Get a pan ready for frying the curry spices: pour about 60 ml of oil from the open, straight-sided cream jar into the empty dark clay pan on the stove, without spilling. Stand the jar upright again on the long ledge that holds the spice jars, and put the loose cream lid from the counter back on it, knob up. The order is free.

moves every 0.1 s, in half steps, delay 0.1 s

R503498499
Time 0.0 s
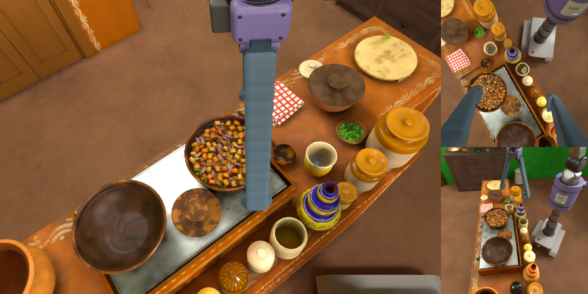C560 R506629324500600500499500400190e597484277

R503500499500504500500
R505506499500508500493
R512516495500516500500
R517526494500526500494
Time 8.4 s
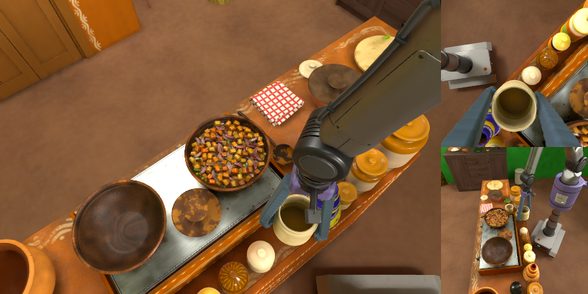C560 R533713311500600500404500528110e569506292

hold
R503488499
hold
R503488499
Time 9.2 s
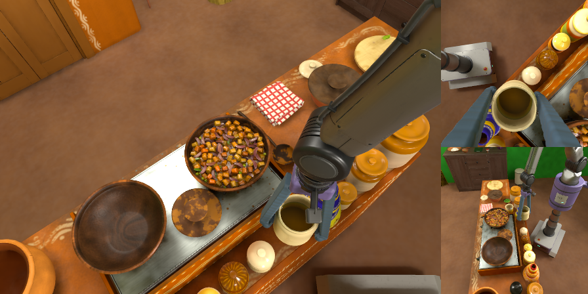C560 R533713311500600500404500528110e570506292

R475456499499504502500
R462444498496506502500
R445436498496506502500
R432434497495506504500
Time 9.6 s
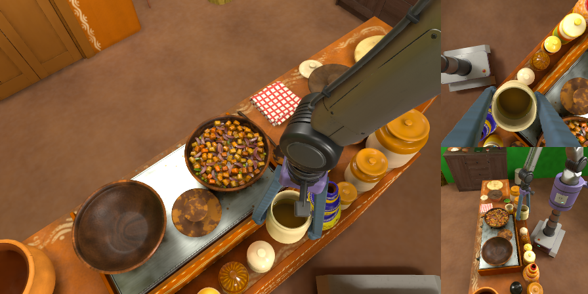C560 R527704311500600498405501530110e572503290

R418440494493508505500
R411452490491508507500
R403468487491508507500
R398478484490508508500
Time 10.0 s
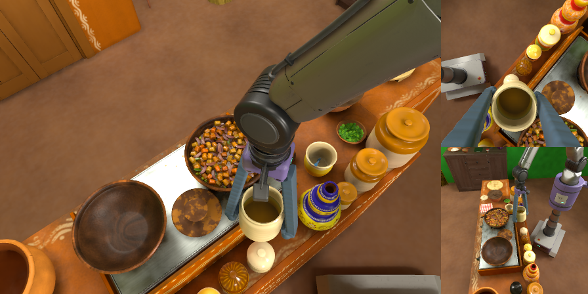C560 R508695309498600493407501536110e571503288

R396482483490508508500
R396484483489508510500
R397484482489508510500
R397484482491510511500
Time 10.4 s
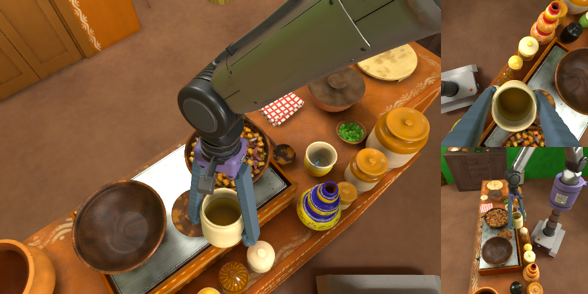C560 R486693306495599485409501541110e563510289

R396482483489510510500
R396482483489508510500
R395482485489508510500
R395484485489510510500
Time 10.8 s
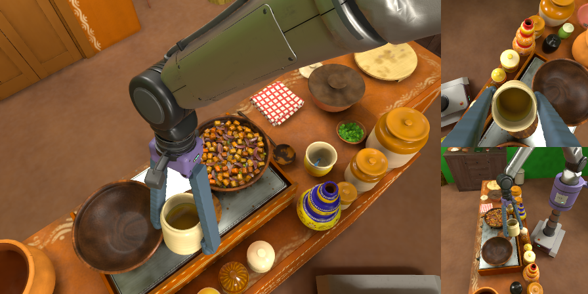C560 R463691302489597478411501546110e555519291

R396482483492510509500
R396482483492510509500
R395482482489508510500
R396484483489508510500
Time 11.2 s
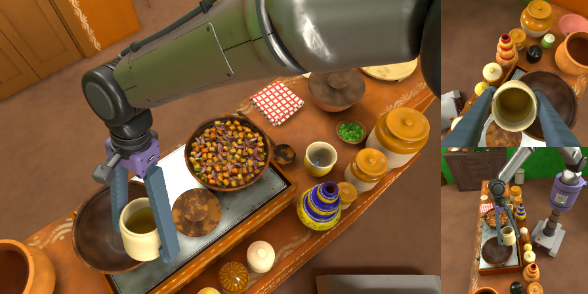C560 R441689298484595472415501552110e546531292

R403488487488510512500
R409490489485510514500
R423494492481510517500
R436500499479510520500
